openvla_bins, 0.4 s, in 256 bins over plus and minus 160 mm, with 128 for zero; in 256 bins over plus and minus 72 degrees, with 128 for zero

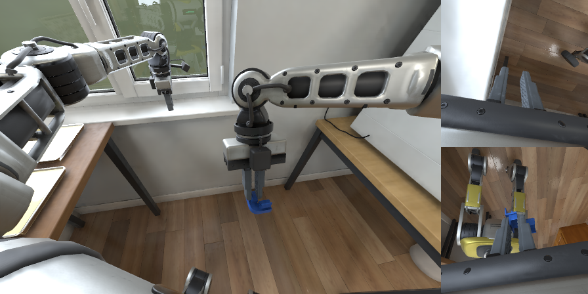R 70 97 334, 7 93 35, 99 -12 12, 12. L -200 -165 618, 0 70 71, 23 70 -68, 21. Base. Camera 1281, 0 -70 -71

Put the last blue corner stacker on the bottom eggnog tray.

127 128 129 128 127 127 0 127 128 128 128 127 128 49 123 128 123
